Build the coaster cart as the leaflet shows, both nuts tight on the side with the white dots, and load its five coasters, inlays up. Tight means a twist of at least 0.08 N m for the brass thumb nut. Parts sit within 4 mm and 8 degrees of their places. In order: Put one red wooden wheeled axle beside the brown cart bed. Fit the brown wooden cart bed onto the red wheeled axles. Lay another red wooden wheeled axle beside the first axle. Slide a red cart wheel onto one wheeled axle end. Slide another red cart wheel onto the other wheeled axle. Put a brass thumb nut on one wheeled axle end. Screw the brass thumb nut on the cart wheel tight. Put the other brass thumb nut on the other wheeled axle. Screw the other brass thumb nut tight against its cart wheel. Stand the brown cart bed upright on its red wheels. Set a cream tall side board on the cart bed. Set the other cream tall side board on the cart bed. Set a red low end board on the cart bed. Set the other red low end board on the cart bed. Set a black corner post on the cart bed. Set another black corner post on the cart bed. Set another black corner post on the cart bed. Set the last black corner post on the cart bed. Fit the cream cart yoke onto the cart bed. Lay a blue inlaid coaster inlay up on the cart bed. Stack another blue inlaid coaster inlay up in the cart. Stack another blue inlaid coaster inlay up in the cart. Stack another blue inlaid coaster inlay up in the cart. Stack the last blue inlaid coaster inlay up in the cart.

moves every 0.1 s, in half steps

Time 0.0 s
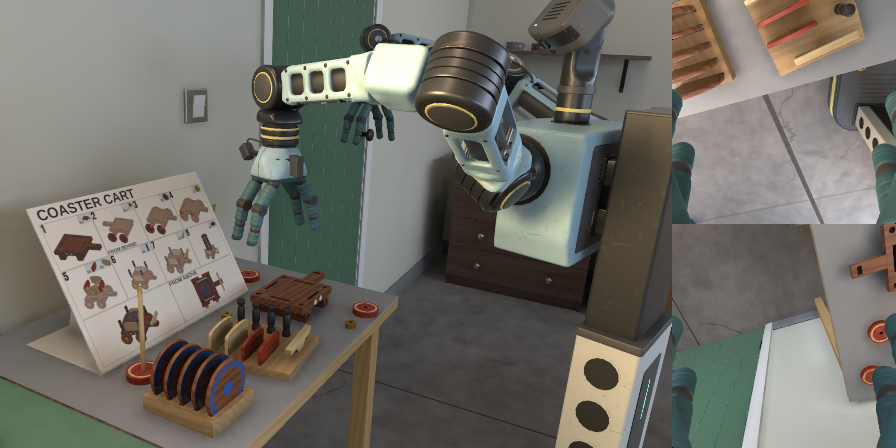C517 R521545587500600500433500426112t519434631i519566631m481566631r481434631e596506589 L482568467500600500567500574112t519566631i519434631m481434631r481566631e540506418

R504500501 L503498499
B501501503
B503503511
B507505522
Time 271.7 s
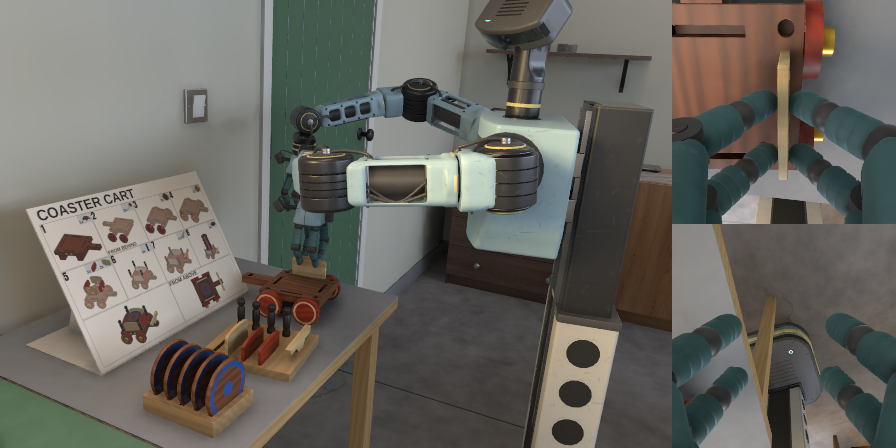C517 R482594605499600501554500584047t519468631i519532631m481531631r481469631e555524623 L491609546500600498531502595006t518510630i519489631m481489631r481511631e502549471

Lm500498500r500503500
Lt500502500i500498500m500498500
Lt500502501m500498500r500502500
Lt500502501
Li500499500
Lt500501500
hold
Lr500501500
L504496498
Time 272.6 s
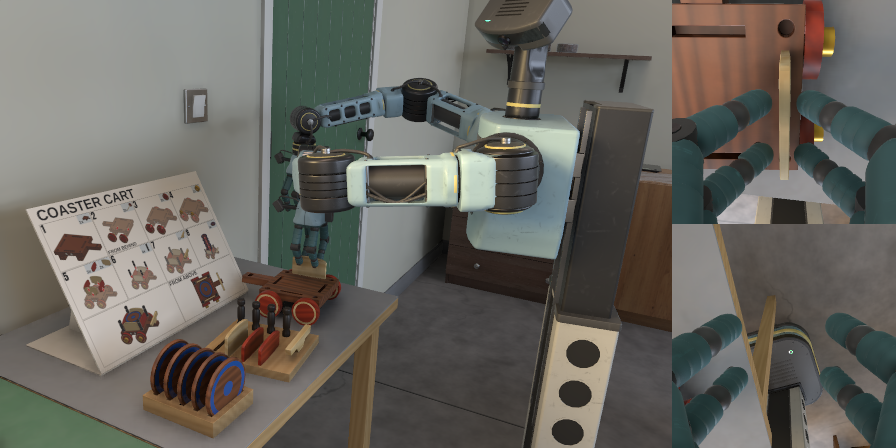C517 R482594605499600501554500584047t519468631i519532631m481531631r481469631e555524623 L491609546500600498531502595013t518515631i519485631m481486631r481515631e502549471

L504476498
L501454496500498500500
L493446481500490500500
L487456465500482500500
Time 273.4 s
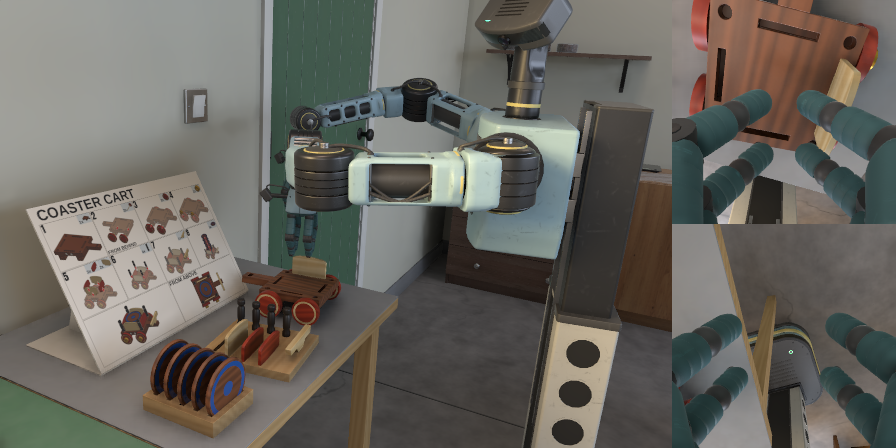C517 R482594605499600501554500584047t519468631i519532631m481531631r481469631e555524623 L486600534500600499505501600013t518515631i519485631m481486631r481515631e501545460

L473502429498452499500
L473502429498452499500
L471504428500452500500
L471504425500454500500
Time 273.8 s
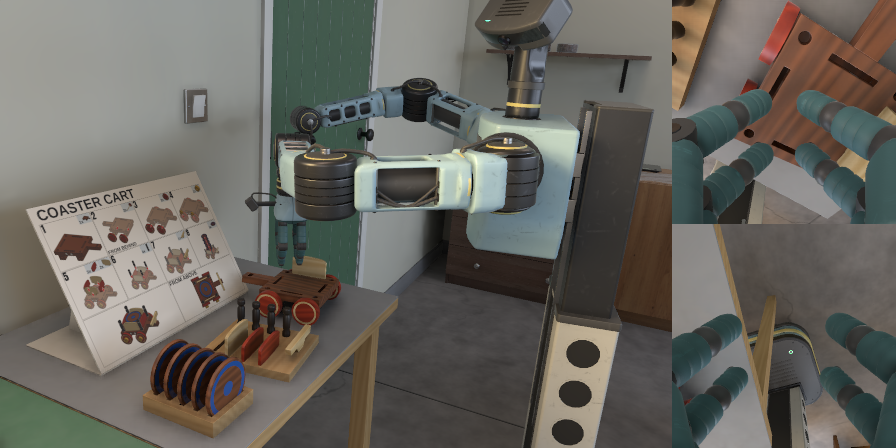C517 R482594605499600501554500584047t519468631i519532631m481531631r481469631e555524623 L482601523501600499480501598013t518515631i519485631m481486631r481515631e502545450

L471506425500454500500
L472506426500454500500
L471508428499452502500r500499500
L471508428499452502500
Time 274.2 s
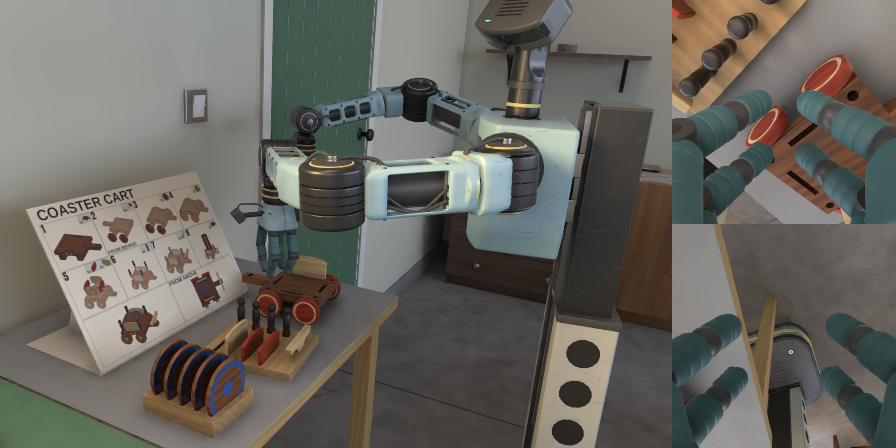C517 R482594604499600501554500584047t519468631i519532631m481531631r481469631e555524623 L477602511501600500454500589013t518515631i519485631m481486631r481515631e504546439

L471508428500452500500
L472510426500454500500
L473510429500454500500
L473512429499454502500i500501500m500501500
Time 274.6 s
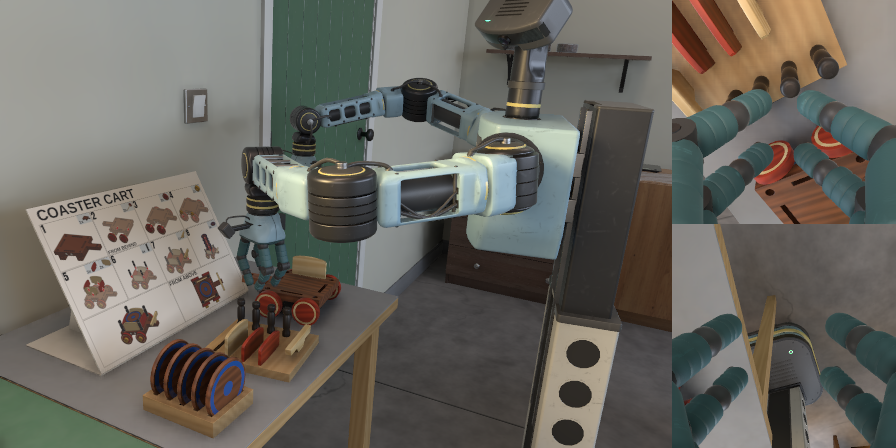C517 R482594604499600501554500584047t519468631i519532631m481531631r481469631e555524623 L471604498501600500430500572013t518515631i519485631m481486631r481514631e508546430

L472512431499454502500t500496499i500506498m500506498r500495498
L473514432497454501500t501500500i500501500m500500501r500500501
L475514433498452499500t500500501m500499501r500501501
L476516436500454500500t500501501r500502501
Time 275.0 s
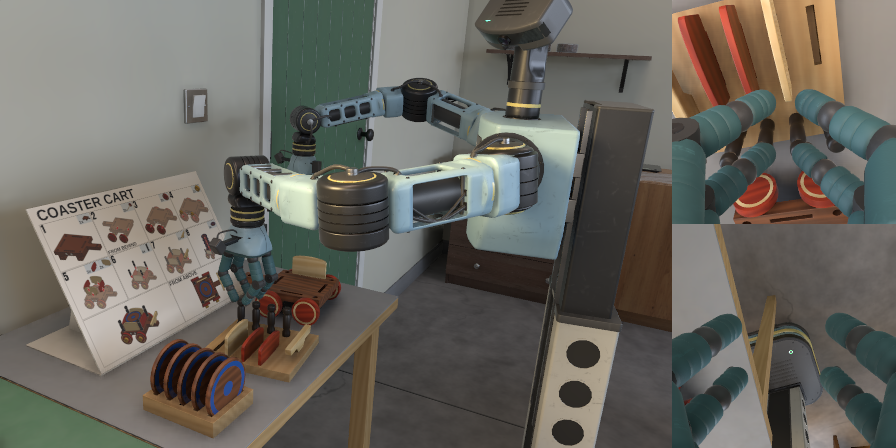C517 R482594604499600501554500584047t519468631i519532631m481531631r481469631e555524623 L466606486500600500413500550010t519514631i519488630m481487631r481513631e511547424

L478520442499458502500
L482524455499466502500
L490518472499478502500i500499500
hold
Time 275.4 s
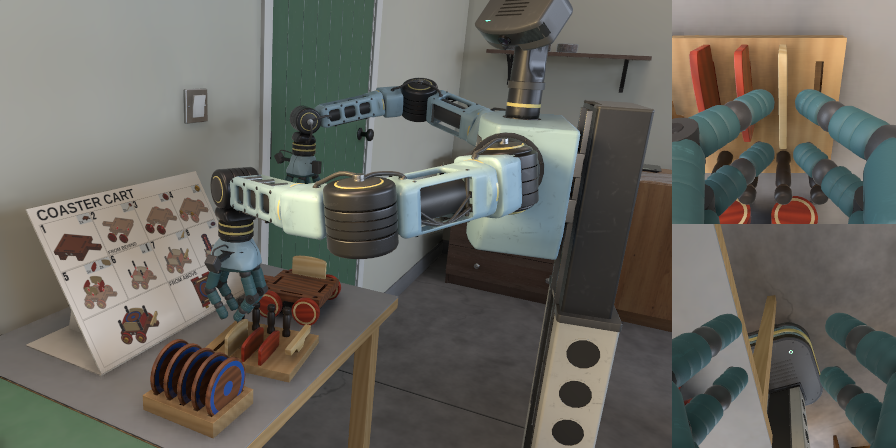C517 R482594604499600501554500584047t519468631i519532631m481531631r481469631e555524623 L463610477500600500404500529011t519514631i519486631m481486631r481514631e514548421

L501502496
hold
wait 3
L503498502
L502498504
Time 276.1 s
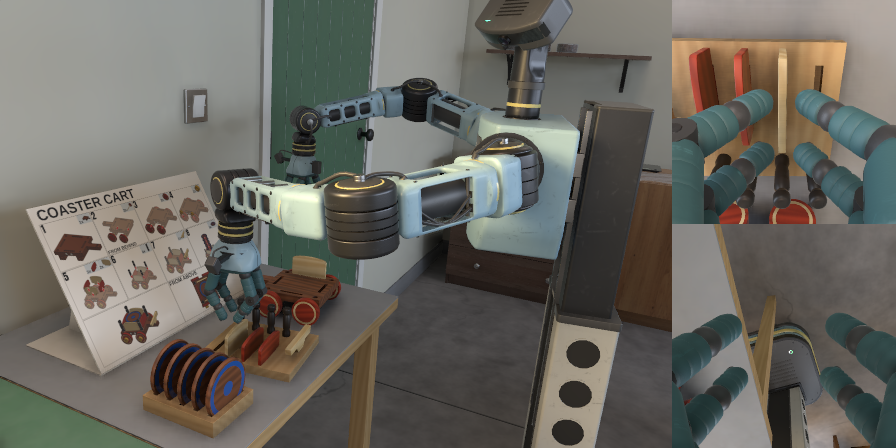C517 R482594604499600501554500584047t519468631i519532631m481531631r481469631e555524623 L463610477500600500404500528012t519514631i519486631m481486631r481514631e514548420

hold
hold
hold
L505516503e497498505
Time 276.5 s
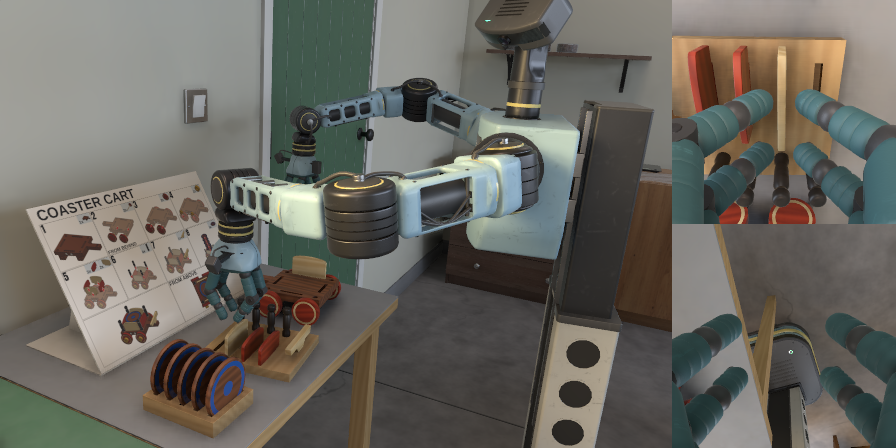C517 R482594604499600501554500584047t519468631i519532631m481531631r481469631e555524623 L463610477500600500404500528012t519514631i519486631m481486631r481514631e514548421

L507532504
L507542504
L504540501
L504528501
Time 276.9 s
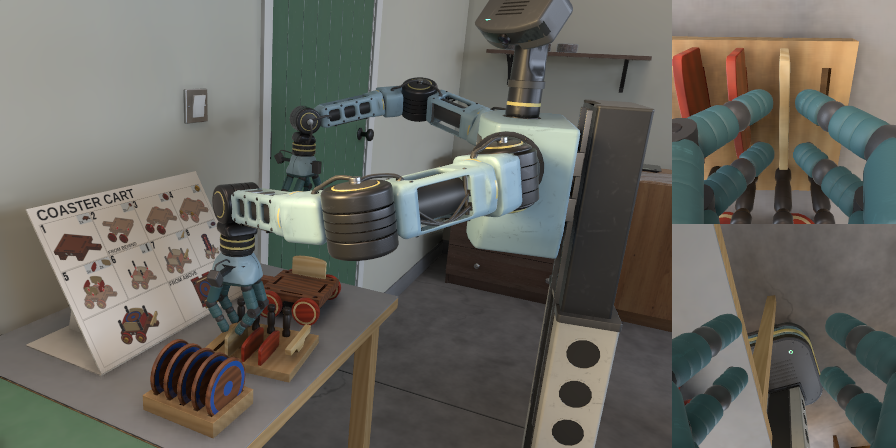C517 R482594604499600501554500584047t519468631i519532631m481531631r481469631e555524623 L463617478500600500404500528012t519514631i519486631m481486631r481514631e514549421

L503516499
hold
hold
hold
Lt500494500i500504500m500506500r500495500
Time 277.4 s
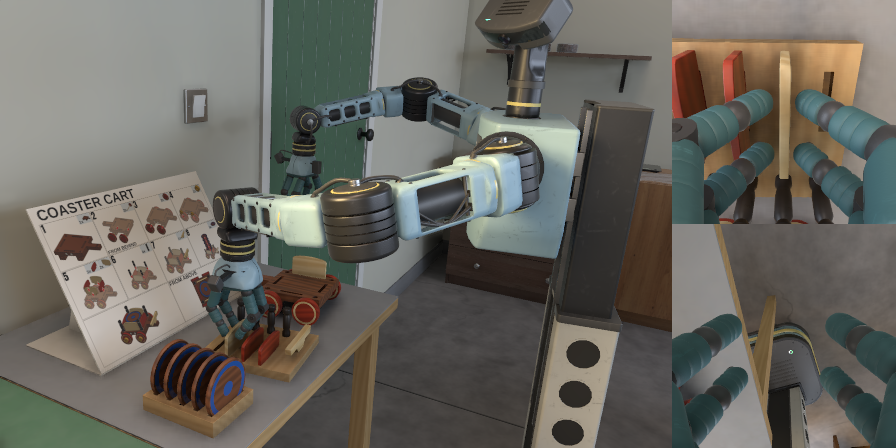C517 R482594604499600501554500584047t519468631i519532631m481531631r481469631e555524623 L463619478500600500404500528012t519514631i519486631m481486631r481514631e514550422

hold
Lt500494500i500504500m500506500r500495500
Lt500494500i500504500m500506500r500495500
Lt500498499i500501500m500503499r500499499
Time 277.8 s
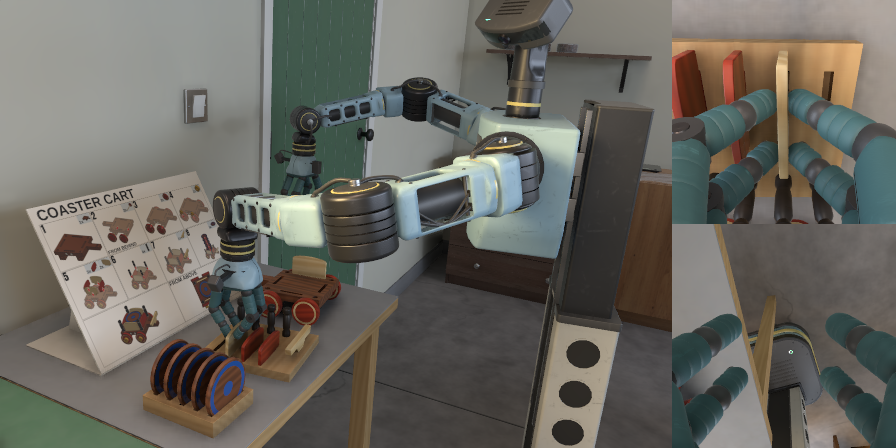C517 R482594604499600501554500584047t519468631i519532631m481531631r481469631e555524623 L463619478500600500404500529003t519508632i519489631m481490632r481510632e514550422

Lt500488493i500517492m500519490r500483491
Lt500478486i500531480m500533477r500469479
Lt500472480i500539469m500541466r500461469
Lt500473482i500538470m500540467r500462470
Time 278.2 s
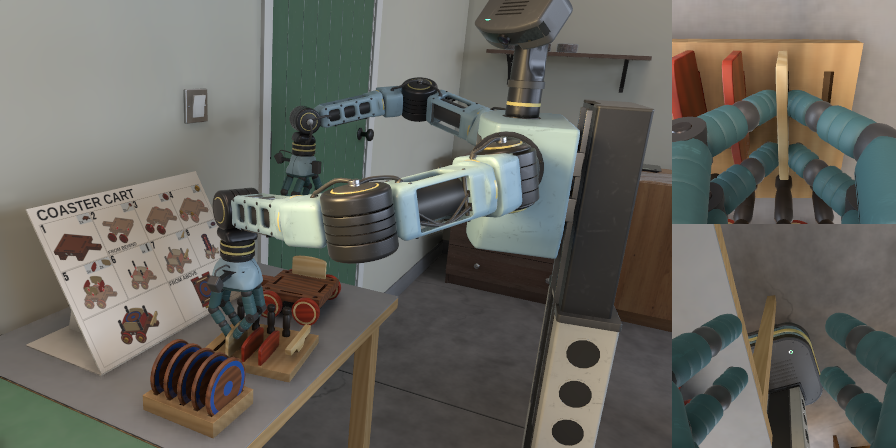C517 R482594604499600501554500584047t519468631i519532631m481531631r481469631e555524623 L463619478500600500404500529000t519507630i519491630m481492631r481508630e514550422

hold
L502488501
L502472501
L503450502500504500500
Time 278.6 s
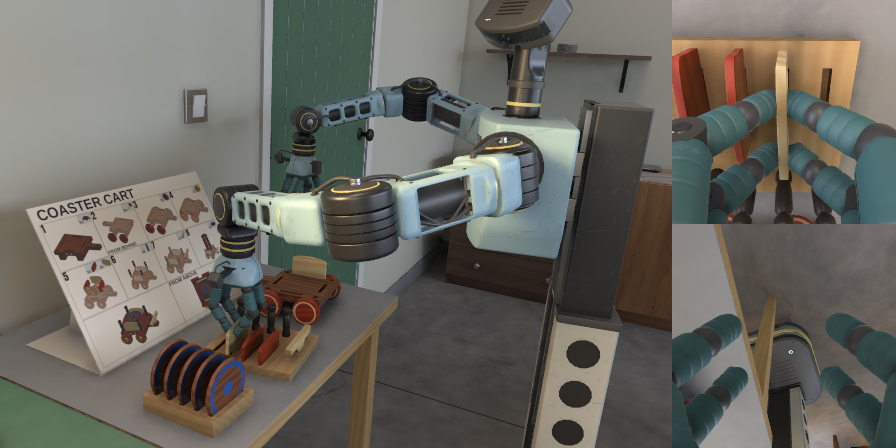C517 R482594604499600501554500584047t519468631i519532631m481531631r481469631e555524623 L463617478500600500404500529000t519506630i519491630m481492631r481508630e514550421

L503430502500510500500
L506416506500522500500
L508412513500534500500
L511412519500542500500
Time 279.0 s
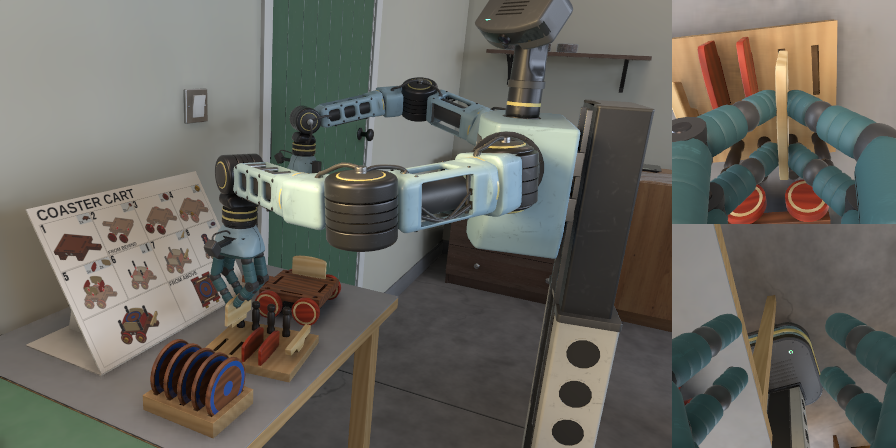C517 R482594604499600501554500584047t519468631i519532631m481531631r481469631e555524623 L464602479499600500409499542000t519506630i519491630m481492631r481508630e514546420

L514416526498548499500
L517420533498548499500
L521426540499548497500
L526434548501548498500
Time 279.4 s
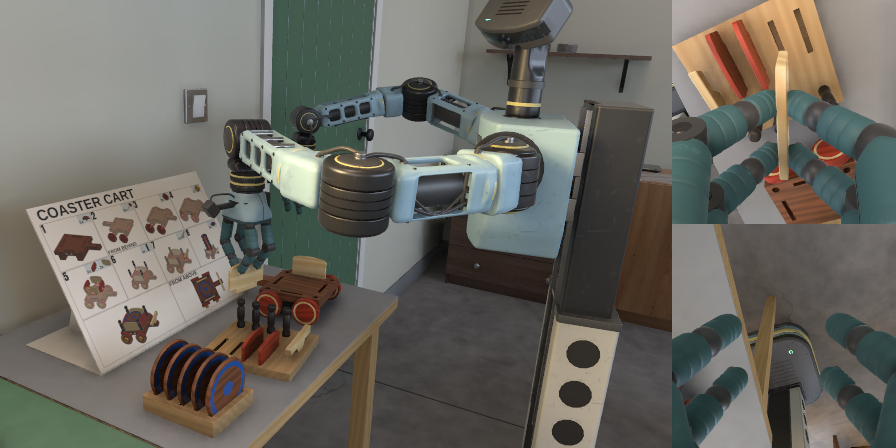C517 R482594604499600501554500584047t519468631i519532631m481531631r481469631e555524623 L467589485500600500425500566000t519506630i519491630m481492631r481508630e512542423

L527442554500548500500
L529452560500548500500
L532458564500548500500
L534470568500548500500
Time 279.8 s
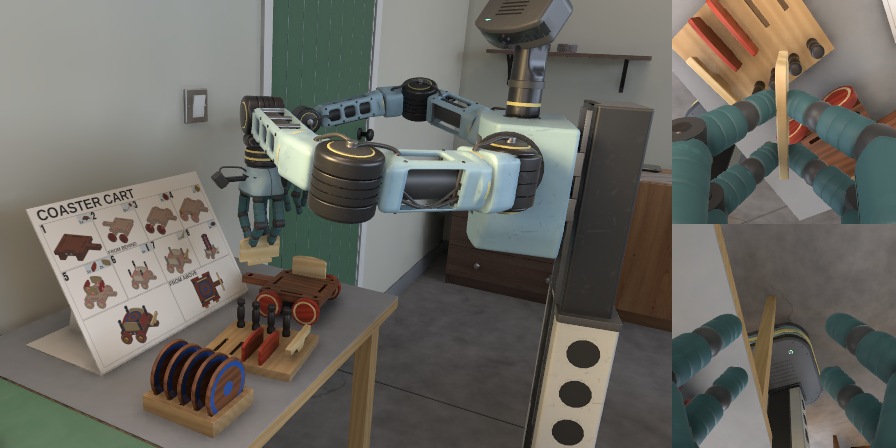C517 R482594604499600501554500584047t519468631i519532631m481531631r481469631e555524623 L471581496500600500447500585000t519506630i519491630m481492631r481508630e509539429

L536480569500548500500e480484544
L537492570500550500500
L536504569501548498500t500475484i500538470m500540467r500463471
L535518567501548498500
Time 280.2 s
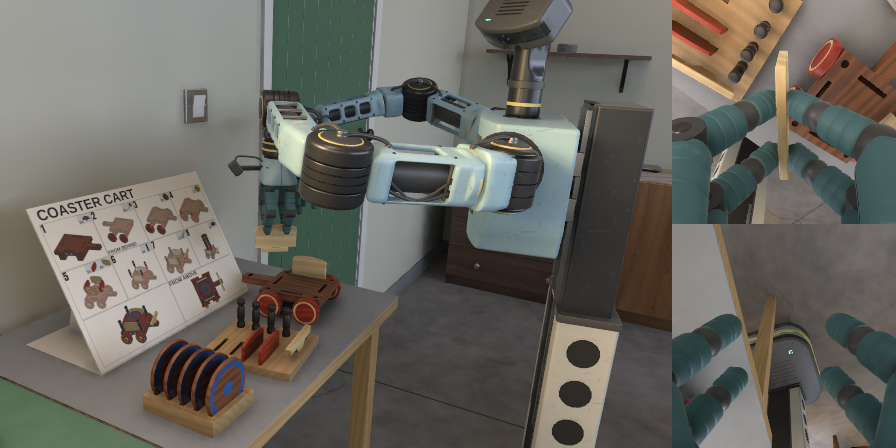C517 R482594604499600501554500584047t519468631i519532631m481531631r481469631e555524623 L477580508500600499474500597000t519506630i519491630m481492631r481508630e505537437

L531534562501548498500
L528548552502548501500
L523562544502548501500
L520570535502548501500
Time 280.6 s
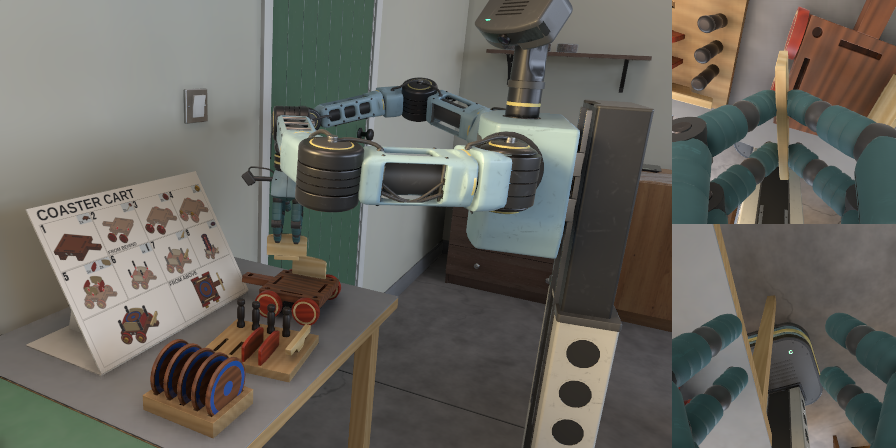C517 R482594604499600501554500584047t519468631i519532631m481531631r481469631e555524623 L481589517500600500503500600000t519506630i519491630m481492631r481508630e503540444

L517578526500548500500
L512580515500544500500
L507578507502534501500
L505560503502522501500
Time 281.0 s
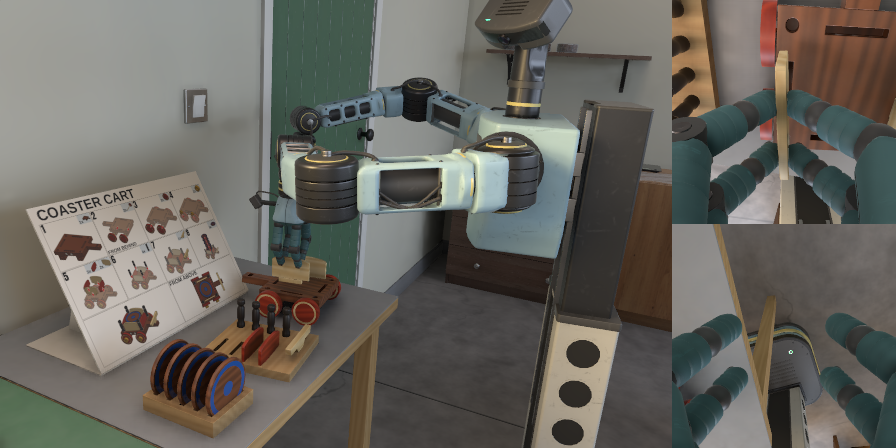C517 R482594605499600501554500584047t519468631i519532631m481531631r481469631e555524623 L483602520500600499527501596000t519506630i519491630m481492631r481508630e502545446

L503534499
L503512499
hold
hold
L502504501500502500500
